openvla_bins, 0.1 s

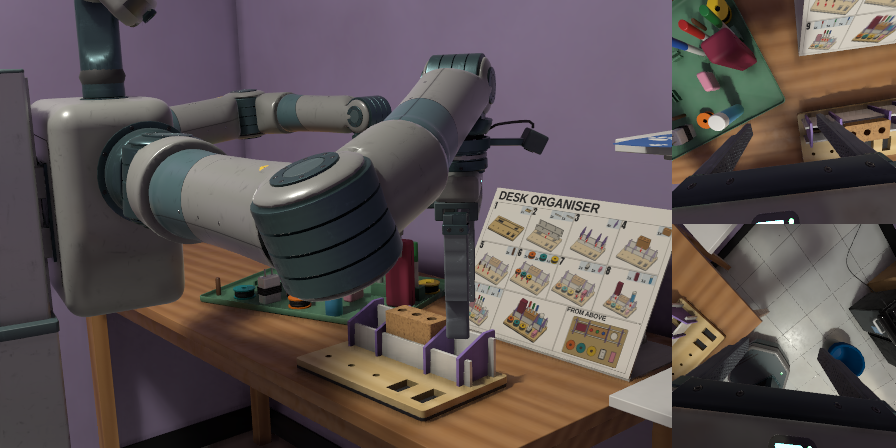R 148 99 976, 5 98 20, -21 20 -96, 128. L 73 45 1633, 4 98 20, 62 13 -77, 119. Base. Camera 1269, -4 -98 -20

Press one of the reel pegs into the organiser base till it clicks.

128 128 128 128 128 128 255 128 128 128 128 128 128 237 117 146 127
